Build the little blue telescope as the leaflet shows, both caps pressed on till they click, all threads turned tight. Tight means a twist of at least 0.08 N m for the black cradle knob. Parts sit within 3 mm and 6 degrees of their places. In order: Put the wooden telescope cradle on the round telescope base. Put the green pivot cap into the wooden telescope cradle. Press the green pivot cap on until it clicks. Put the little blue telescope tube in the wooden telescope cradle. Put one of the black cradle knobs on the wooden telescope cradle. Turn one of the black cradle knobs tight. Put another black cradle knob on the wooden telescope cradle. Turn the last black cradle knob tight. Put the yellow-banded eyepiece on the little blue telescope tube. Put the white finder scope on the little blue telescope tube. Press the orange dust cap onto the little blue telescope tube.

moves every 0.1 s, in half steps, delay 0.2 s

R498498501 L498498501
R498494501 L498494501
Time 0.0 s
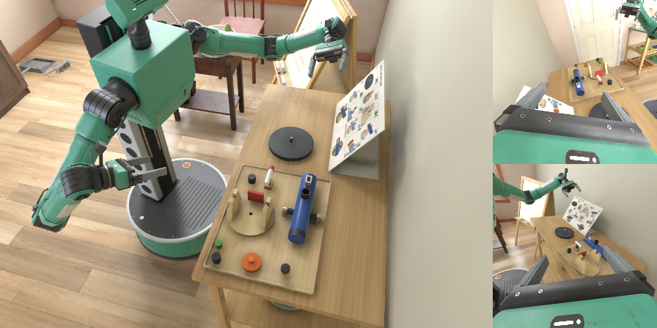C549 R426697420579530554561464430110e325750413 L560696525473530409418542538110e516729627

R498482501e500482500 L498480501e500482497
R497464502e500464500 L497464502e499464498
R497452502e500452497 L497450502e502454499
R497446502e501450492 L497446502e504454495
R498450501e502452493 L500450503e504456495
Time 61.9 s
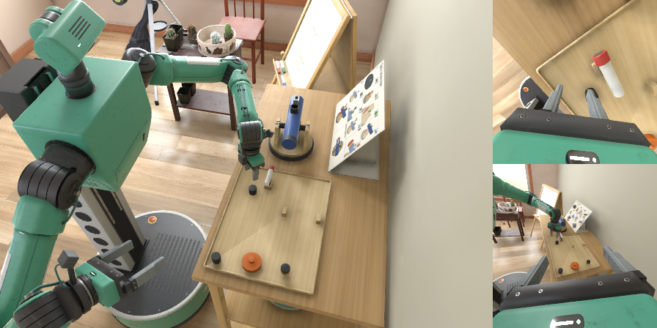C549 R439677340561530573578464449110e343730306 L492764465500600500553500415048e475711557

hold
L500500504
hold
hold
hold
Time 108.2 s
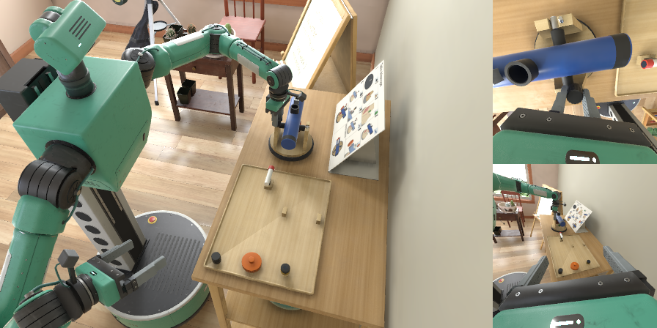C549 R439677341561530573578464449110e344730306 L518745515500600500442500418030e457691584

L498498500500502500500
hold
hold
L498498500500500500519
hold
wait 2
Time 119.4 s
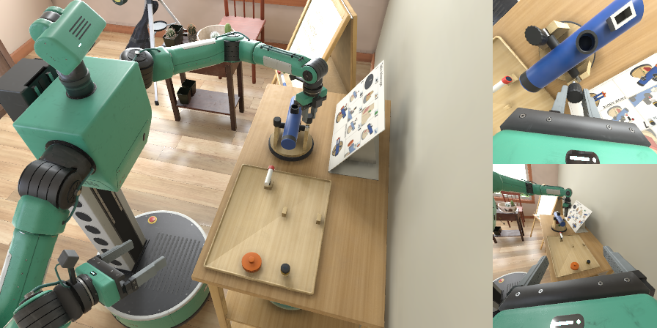C549 R439677341561530573578464449110e344730306 L548735509500600500584500555029e475691566

L496518498
L498514500
L498510500
L498508502
L498508502
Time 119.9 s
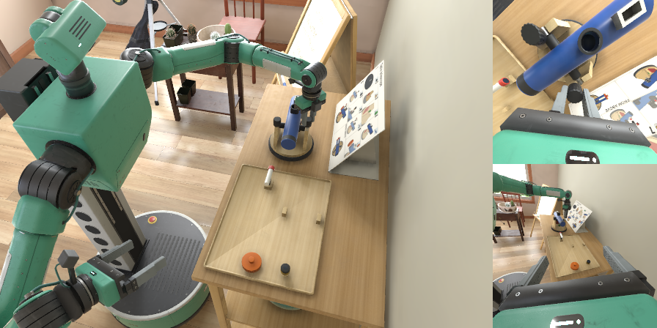C549 R439677341561530573578464449110e344730306 L547739509500600500584500555029e475692566

L498508500
L498508500
L498510500
L498510500
L498508500
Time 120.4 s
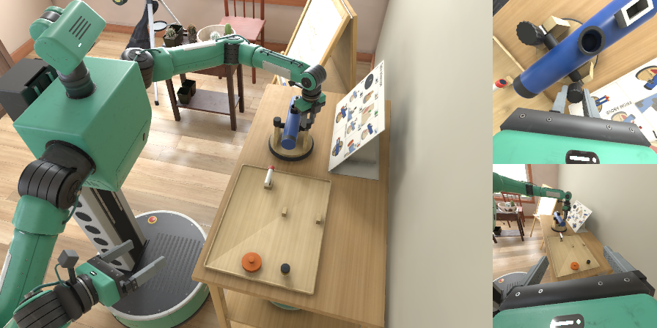C549 R439677341561530573578464449110e344730306 L547742509500600500584500555029e474693566

hold
hold
hold
L498504500500542500500
L498504500500582500500
L498504500500596500500
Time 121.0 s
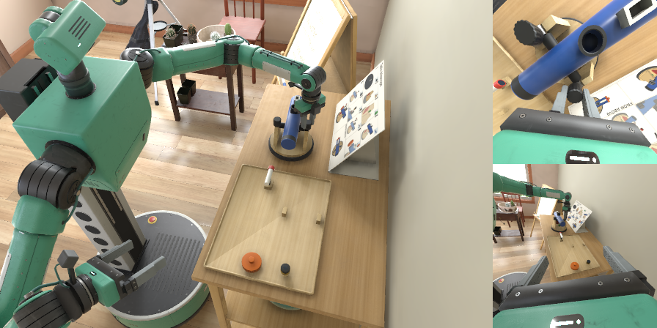C549 R439677341561530573578464449110e344730306 L547743509500600500584500555029e474694566

L498504500500600500500e502490500
L498504500500600500500
L498504500500598498500
L498504500500600498500
L496504500500600500500
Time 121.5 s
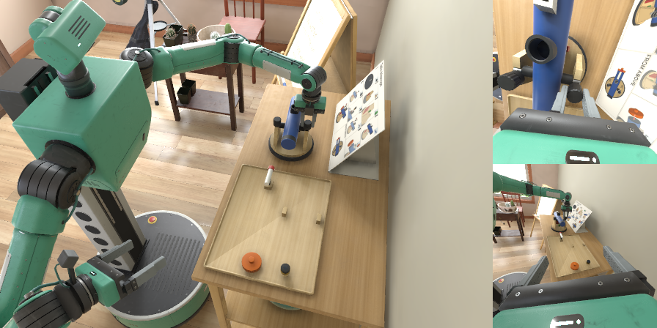C549 R439677340562530573578464449110e343730306 L548743509500600500596500473029e475692566

L496504500500600500500
L496504500500598498500e504490500
L496504500500600498500
L496504500500600500500
L496504500500602500500
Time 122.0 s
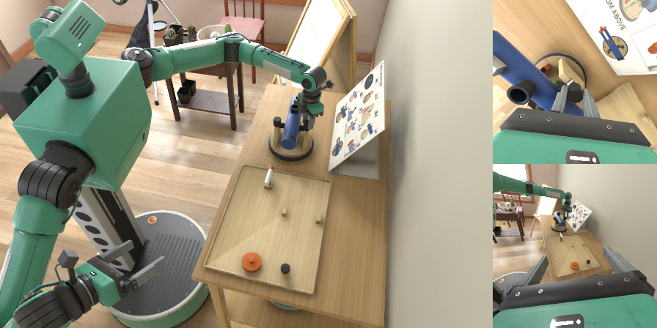C549 R439677340561530573578464449110e343730306 L548743509500600500535500406029e475690567

L496504500500594500500
L496504500500560500500
hold
hold
hold
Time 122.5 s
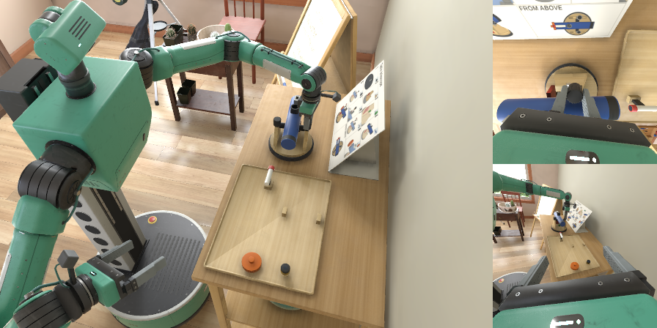C549 R439677340561530573578464449110e344730306 L548743508500600500456500410029e475690567

L496504502500500500510
L496504502500500500509
hold
L498496500
L498496500500476500500
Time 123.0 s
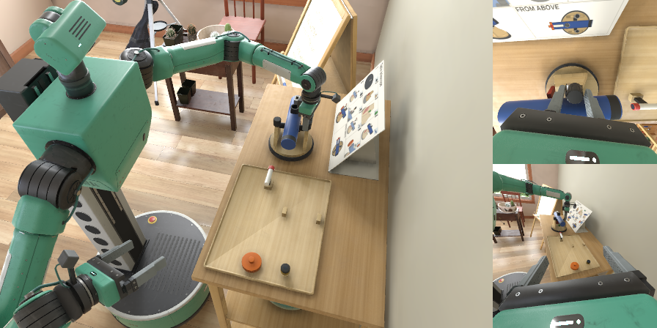C549 R439677340561530573578464449110e344730306 L547744509500600500455500411038e475690567

L498498500500432500500e504500496
L498500500500402502500
L498498502500392500500
L498498502500392500500
L498498500498390500500e502502498
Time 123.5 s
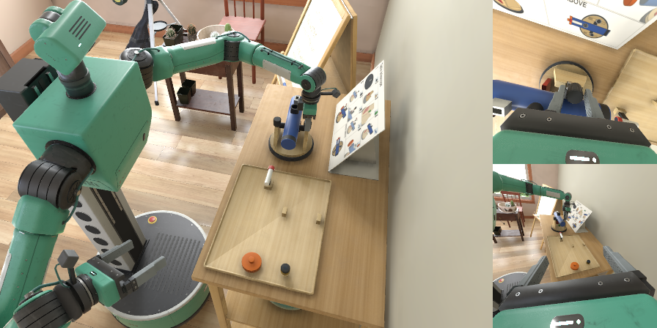C549 R439677341561530573578464449110e344730306 L547744508500600500498500400038e475690567

L498498500500392500500
L498498502500392502500
L498500500500390502500
L498500500500392500500
L498498500500390500500e500504498
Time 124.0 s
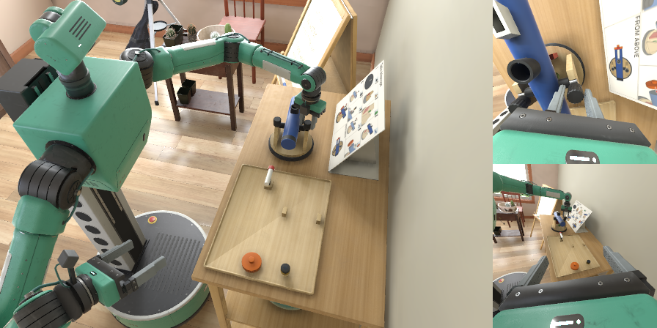C549 R439677340561530573578464449110e344730306 L547744509500600500585500447038e474692567

L496498502500390500500
L498498502500392500500
L498498500500392502500
L498498500500390502500
L498498500500392500500e502506496
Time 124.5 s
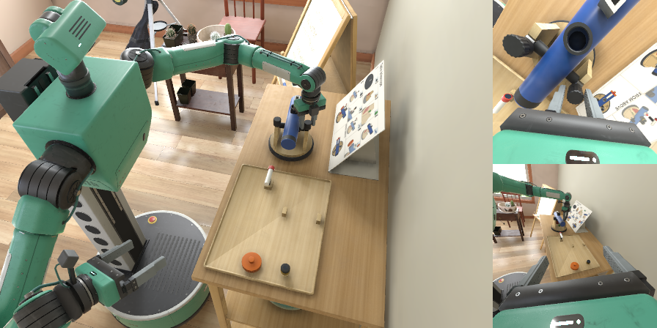C549 R439677341561530573578464449110e344730306 L547744509500600500589500545038e474694566

L498500502500392500500
L498498502498392500500
L498498500498390500500e502506496
L498498500500392500500
L498498500500392502500
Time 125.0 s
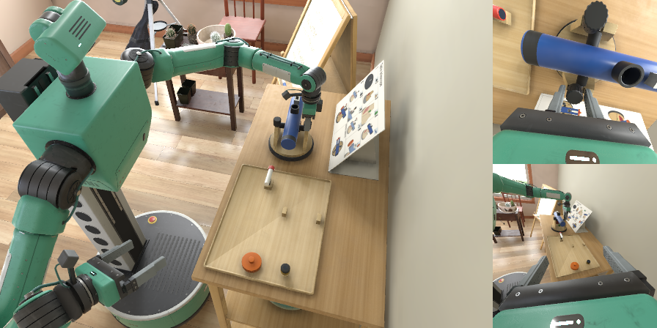C549 R439677340561530573578464449110e344730306 L547744509500600500506500600038e474696566

L498500500500392502500
L498498500500392500500
L498498500500392500500e500510496
L498498502500390500500
L500498502500390500500
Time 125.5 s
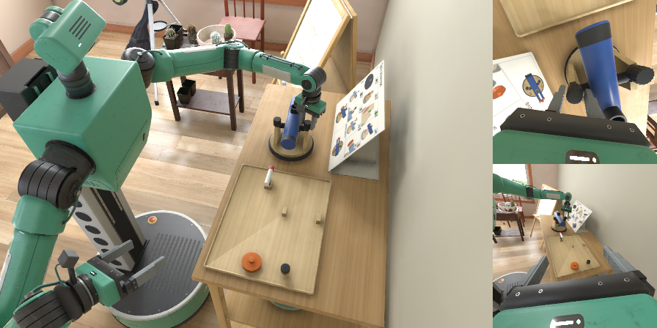C549 R439677340561530573578464449110e343730306 L547744508500600500418500557038e474699565

L498498500500392500500e502508494
L498500500500390500500
L498498502500416500500
L498498502500460500500
L498498500500490500500
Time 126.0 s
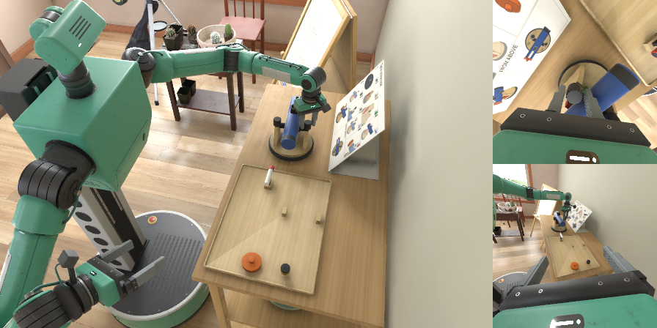C549 R439677340561530573578464449110e343730306 L547744508500600500409500458038e473702564

hold
L498498500500502500496
hold
L498498500500500500496
hold
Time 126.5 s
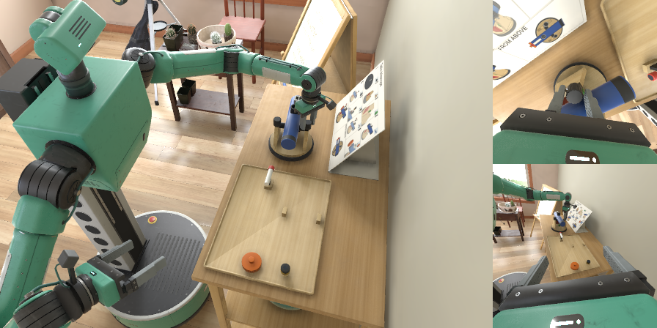C549 R439677341561530573578464449110e343730306 L547744508500600500418500443034e473703564

L498500500500500500496
hold
L496500500500500500496
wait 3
L496500500500546500500
L496500500500592500500e502486504
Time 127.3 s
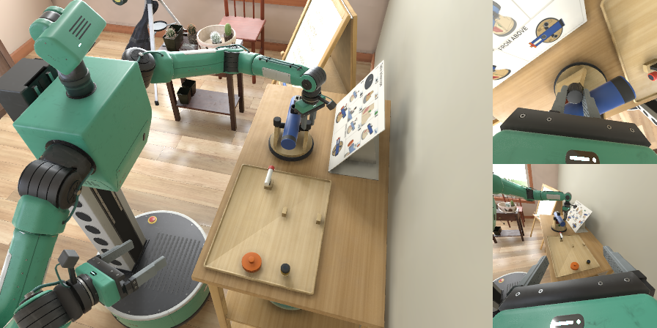C549 R439677341561530573578464449110e343730306 L547744509500600500418500442029e473703563

L496500500500610500500
L496500500500610500500
L496500500500608500500
L496500500500610500500
L496500500500610500500e502484504
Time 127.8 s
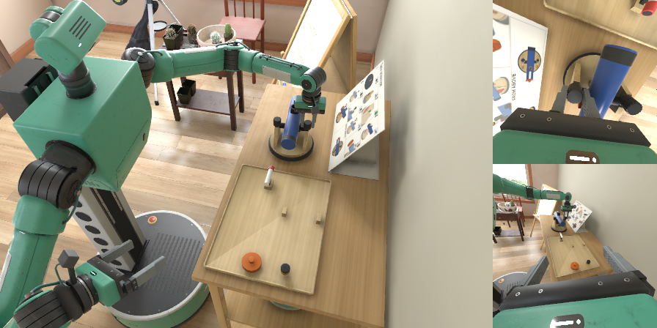C549 R439677341561530573578464449110e343730306 L547744509500600500403500523030e474700564

L496500500500610500500
L496500500500610500500
L496498500498610500500
L496498500500612500500
L496498500500610498500
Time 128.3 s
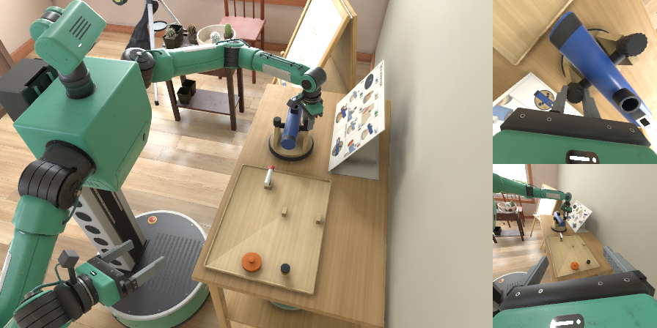C549 R439677341561530573578464449110e344730306 L548744508500600500470500596029e474697565

L496498500500610498500e502488502
L496498500500610500500
L496498502500610500500
L496498502500610500500
L496498502500610500500e504488500
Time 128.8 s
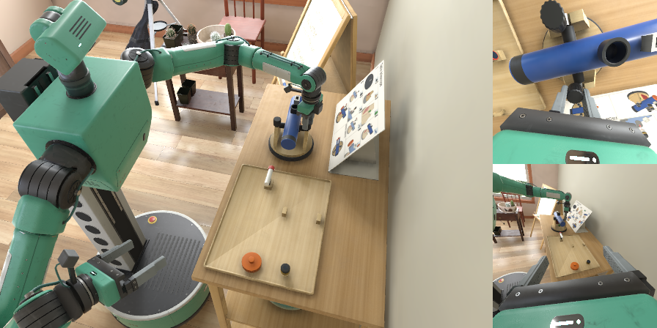C549 R439677341561530573578464449110e344730306 L547744508500600500567500574030e474695566

L496498502500612500500
L496498502500612500500
L498498502500610498505
L498498502500608498500
L498498502500610498500e502490500
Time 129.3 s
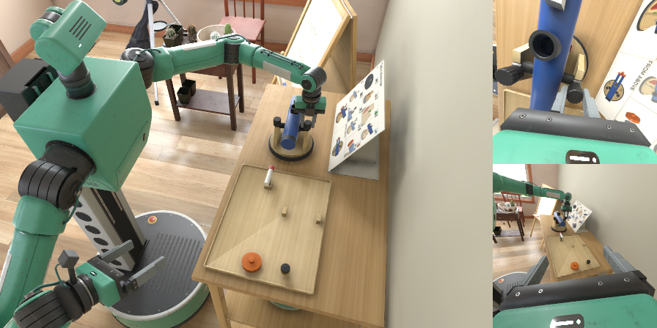C549 R439677340561530573578464449110e344730306 L547744508500600500598500480029e474693566

L498498502500610498500
L498498502500608498500
L498498500500610498500
L498498500500610498500
L498498500498608498500e500492502
